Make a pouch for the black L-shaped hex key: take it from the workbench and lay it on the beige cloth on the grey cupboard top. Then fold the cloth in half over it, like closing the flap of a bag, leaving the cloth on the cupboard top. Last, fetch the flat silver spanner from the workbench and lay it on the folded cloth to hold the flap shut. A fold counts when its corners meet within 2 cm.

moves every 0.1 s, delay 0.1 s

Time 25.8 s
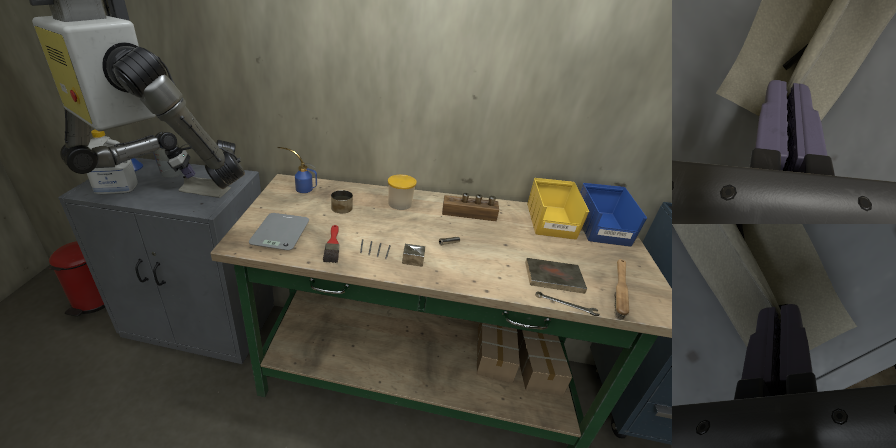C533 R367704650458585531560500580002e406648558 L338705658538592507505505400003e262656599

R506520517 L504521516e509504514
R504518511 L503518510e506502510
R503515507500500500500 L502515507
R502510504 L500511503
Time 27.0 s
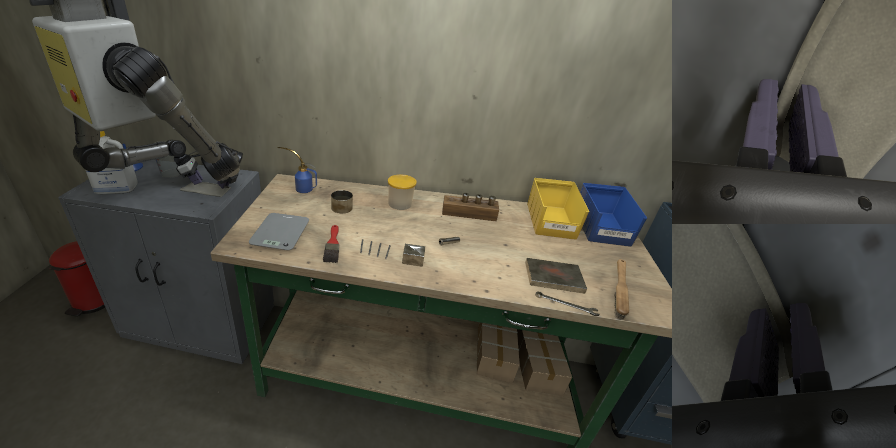C533 R370716658458585532560500580017e400647568 L341716667536593508505507400017e267658607

R502500503500500500505 L500500504500500500504
R503499504 L500500506
R503499504 L500499506501500500497
R504497502 L498497503
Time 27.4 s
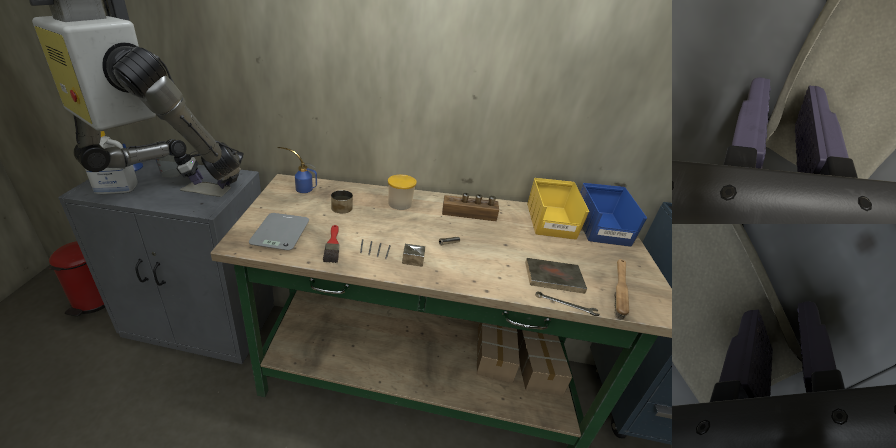C533 R371716659458585532560500580022e400646569 L341716669536593508505507400022e267658608

R505496502 L497495502502500500492
R508495503 L496494503505500500500
R510496504 L495495504507500500500
R510501505 L495500505509500500500
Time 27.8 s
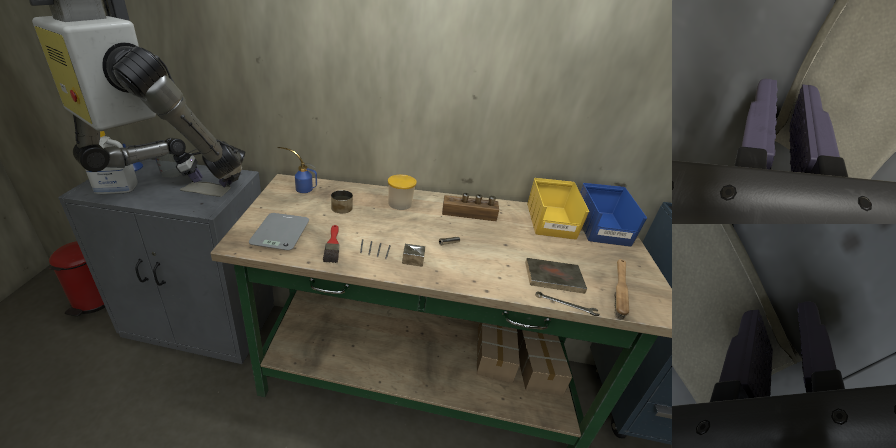C533 R373714660458585532560500580022e401646570 L340715670536592512505510401014e266658607

R508506505 L496505506509500500500
R506507504 L497507505507500501500
R504505502 L499505503505500501500
R501500501 L501500500501500500500
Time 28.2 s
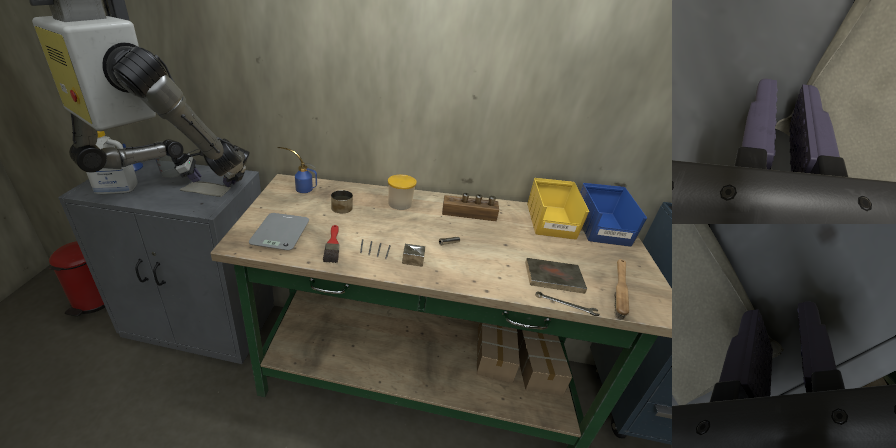C533 R376716662457585532560500580022e401644573 L338716672536591523505523403014e265657605

R498494500500500500505 L501495498498500500506
R495487497 L502489497495500499500
R493482496500500500518 L504484496493500499524e499501505
R490480495 L505481494491500500500e500501506
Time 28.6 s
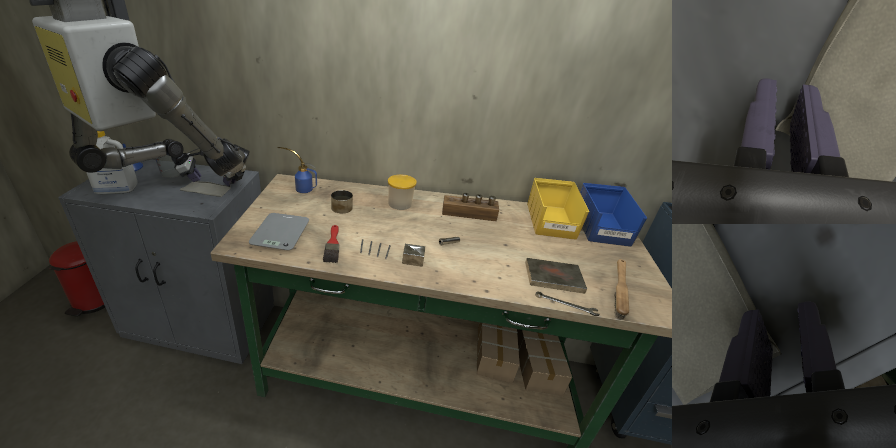C533 R375712662458585532560500580022e403645570 L338713671536591520505519402023e265657605

R488480494500500500521e503504489 L505481494491500500518e502501506
R490484495 L504484495493500499500e502501504
R493490496 L503489496496500500500e502501502
R497495499 L502495498498500500500
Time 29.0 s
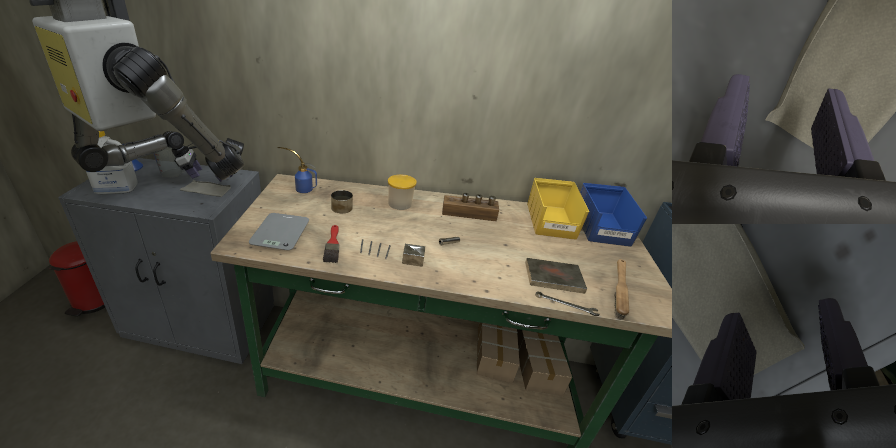C533 R371705660458585532560500580046e404646567 L340706669537592509505508400046e265658607

hold
R500500500
hold
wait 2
R501493499500501500500 L501498493
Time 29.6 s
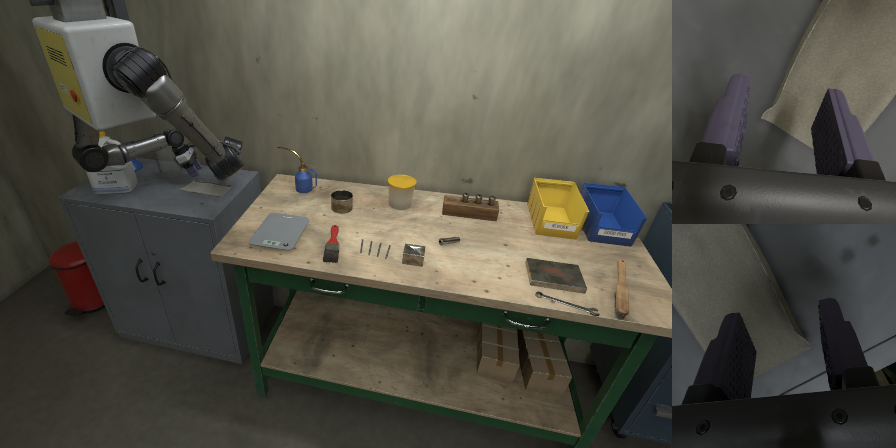C533 R371704659458585532560500580046e404646567 L341705668537593508505507400046e266658607

R502485497500503500500 L503495485500502500500
R504473494500505500500 L507492470499504499500
R506463493500507500500 L510489460499506498500
R507458492500509500500 L511488452499507498500e494493473
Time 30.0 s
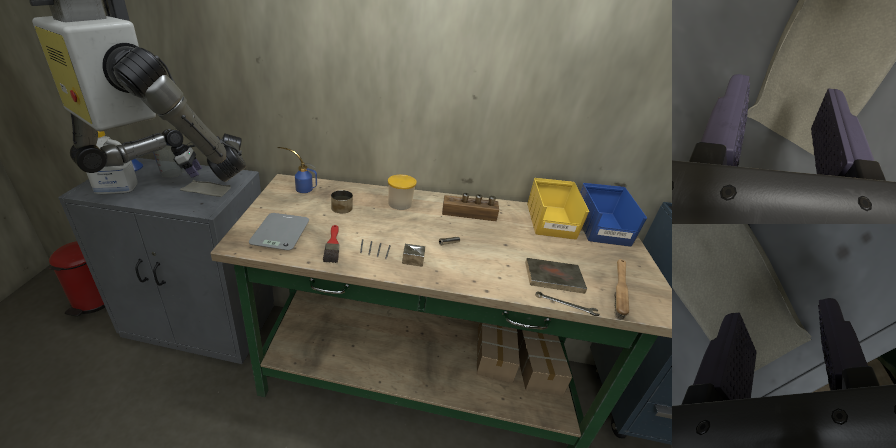C533 R372696658459585534564500577046e409645562 L342703660538592507502506400046e265657600

R507460491499510500500 L511489450499507499500e493492473
R506468492499509500500 L511491448499507499500e494492472
R506477492500509500500 L511494448499507498500e495492472
R506486491500510500500 L512496448499507498500e496491472
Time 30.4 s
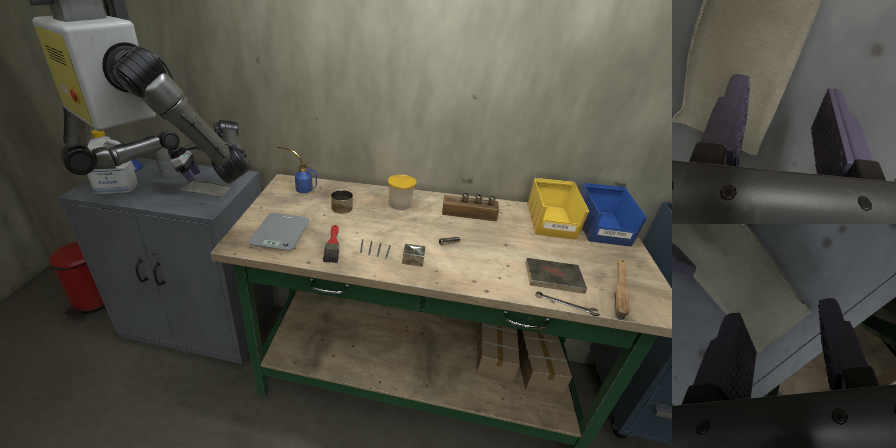C533 R375681655464585539574500567046e413645557 L347698639540591502492506401046e262653588

R506490491500510500500 L511496448498507498500e497490473
R507491491500509500500 L512497447498507498500e498489474
R507491492500509500500 L512497448499508498500e498489476
R507492491499510499500 L512497447499508498500e499488476
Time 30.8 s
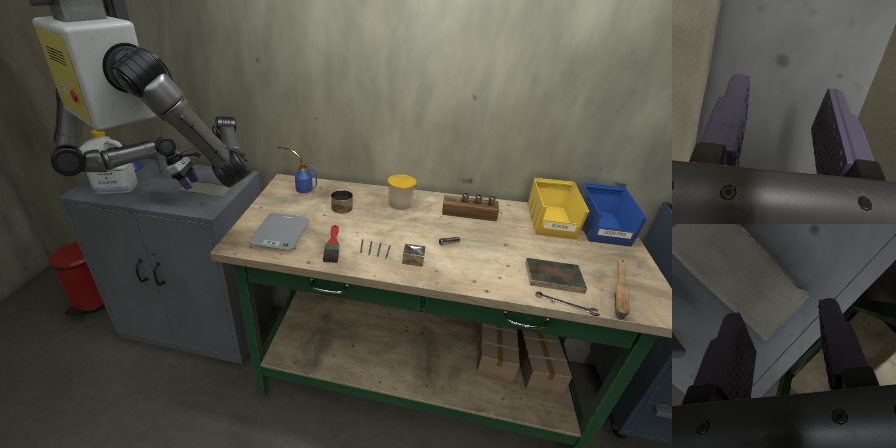C533 R377676651470585543582500557046e413646552 L352697617543590496482504402046e261649578

R506492491499510499500 L511498448498507499500e499488477
R506491491500509500500 L511498450498507499500e500489479
R506492492500508500500 L510497454499506498500e498493488
R505494494500507500500 L508497464499505498500e497496494
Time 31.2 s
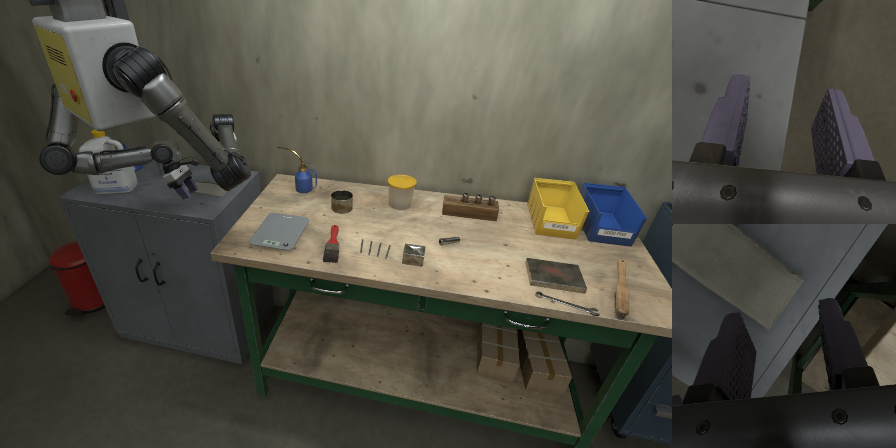C533 R380673647477585546590500545046e413647548 L357696596544589490471503404046e261645569

R503496497500504500500 L504499476e499498497
R501498499500502500500 L502500490499502500500e501499498
L501500496e501500499
L500500500
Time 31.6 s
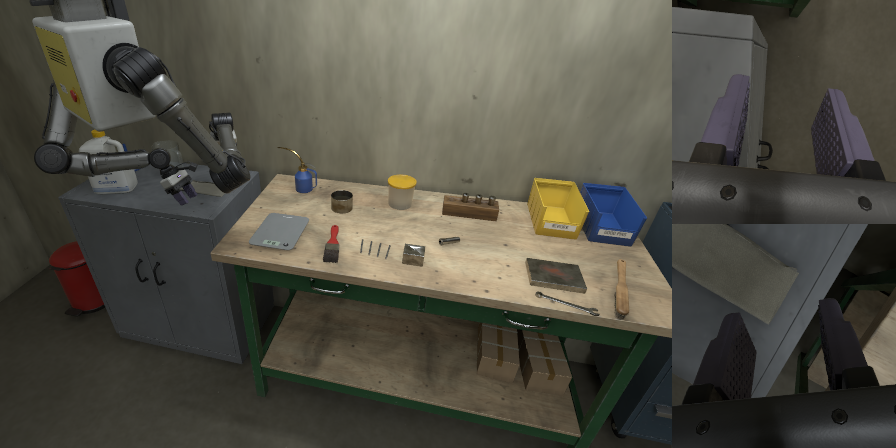C533 R381671645480586547592500539046e413648546 L358695587544589487467502406046e261644568

hold
hold
Le497504509
Le495506515
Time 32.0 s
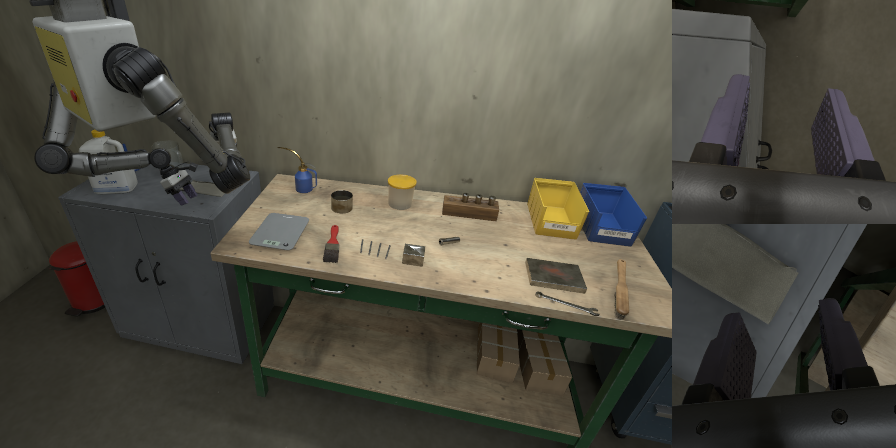C533 R381671645480586547592500539046e413648547 L358695587544589486467502405046e260645569

hold
L500500500
hold
hold
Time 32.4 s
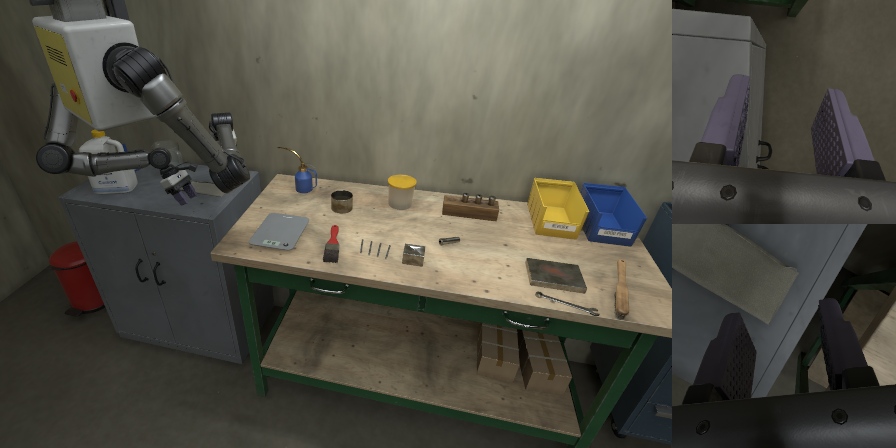C533 R381671646480586547592500539046e413647547 L358695587544589486467502406046e259646572

hold
B501498500
B503495500
B505491500
B507488500
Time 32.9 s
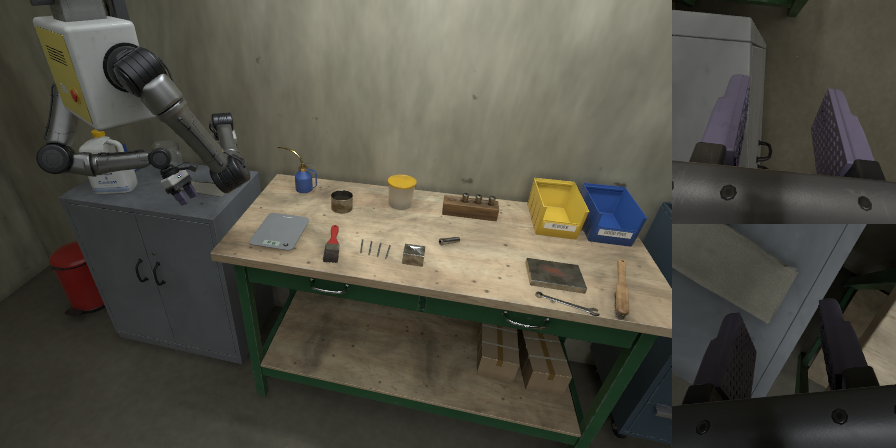C533 R382671645480586547592500539046e415647546 L360695587544589486467502406046e261646572

B509485500
B511481500
B513477501
B515474501
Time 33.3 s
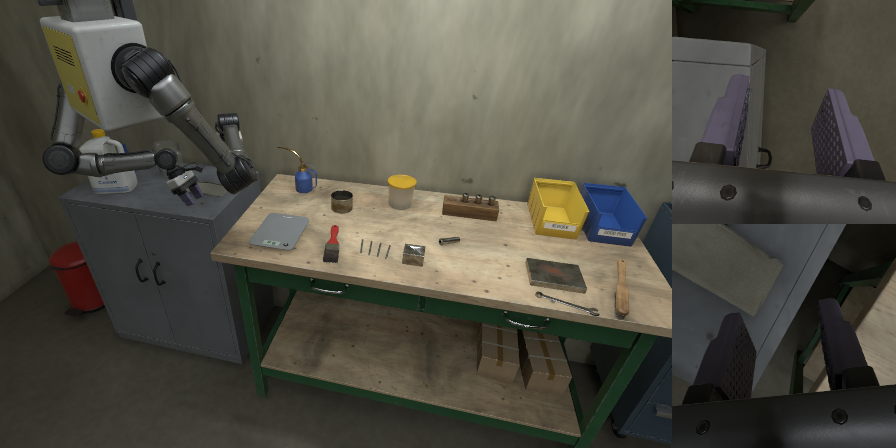C533 R390671643480586547592500539046e423647544 L367695585544589487467502406046e270646569

B517471500
B519468500
B521465500
B522461500
